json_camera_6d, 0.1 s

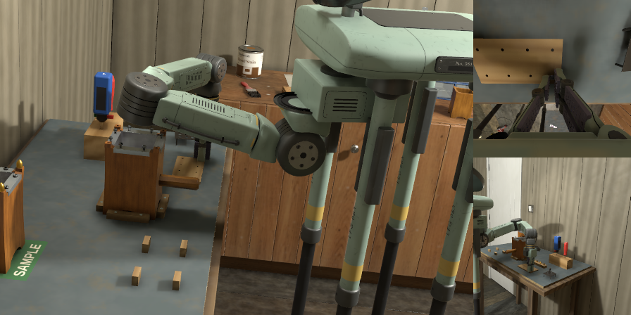R -95 -9 1966, -10 91 39, 4 -39 92, 8. Base. Camera 816, 10 -91 -39
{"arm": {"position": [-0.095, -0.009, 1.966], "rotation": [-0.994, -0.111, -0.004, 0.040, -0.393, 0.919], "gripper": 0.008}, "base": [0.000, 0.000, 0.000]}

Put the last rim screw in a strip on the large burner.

{"arm": {"position": [-0.094, -0.022, 1.960], "rotation": [-0.994, -0.111, -0.004, 0.040, -0.393, 0.919], "gripper": 0.000}, "base": [0.000, 0.000, 0.000]}
